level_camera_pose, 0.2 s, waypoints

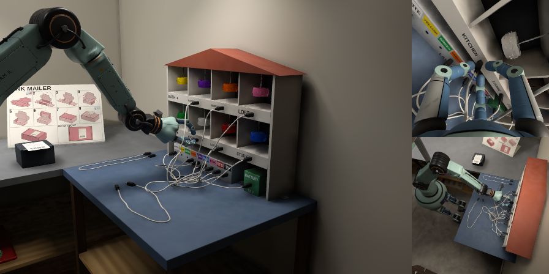R -52 322 1278, 72 40 56, 69 -46 -56, 24, tips 0 -21 147, 16 10 146, -17 10 147. Base. Camera 454, 0 24 97, 100 -1 0
R487581569572540556569454444024t500500500i500500500m500500500 B500500500

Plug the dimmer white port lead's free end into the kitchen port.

R486581569572540556569454444023t500501500
